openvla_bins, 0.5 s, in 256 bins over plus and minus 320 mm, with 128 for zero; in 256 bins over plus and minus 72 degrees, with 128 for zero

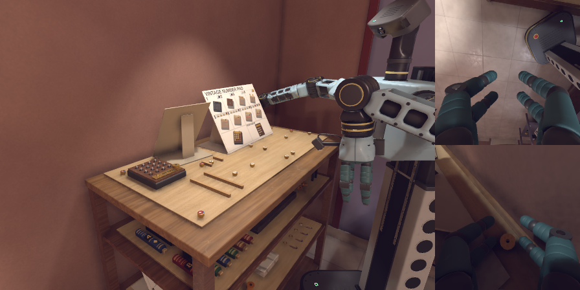R 108 -126 1523, -78 63 2, -23 -31 92, 36, tips 19 -26 131, 19 26 131, -19 26 131, -19 -26 131. L 311 106 570, 13 96 24, 54 -27 80, 30, tips 18 23 131, 19 -23 131, -19 -23 131, -19 23 131. Base. Camera 418, 0 -95 -33

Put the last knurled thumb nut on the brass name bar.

128 128 128 128 128 128 40 128 131 128 128 125 128 128 125 128 128 131 128 128 128 128 128 128 128 69 128 128 128 128 128 128 128 128 128 128 128 128 128 128 128
